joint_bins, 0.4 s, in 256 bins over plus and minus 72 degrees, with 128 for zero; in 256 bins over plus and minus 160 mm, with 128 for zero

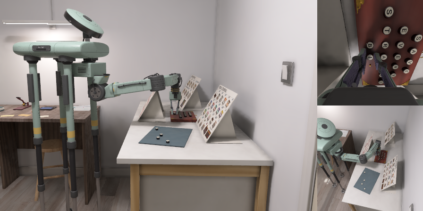R joints -1 100 -91 89 100 -89 -14, 616 400 45, 0 0 -100, 97 24 0, 22. Torso joints 609. Base. Camera 1022 -1515 462, -26 95 -19, 96 27 1

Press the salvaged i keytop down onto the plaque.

128 129 130 127 129 126 128 18 128 128 128 128
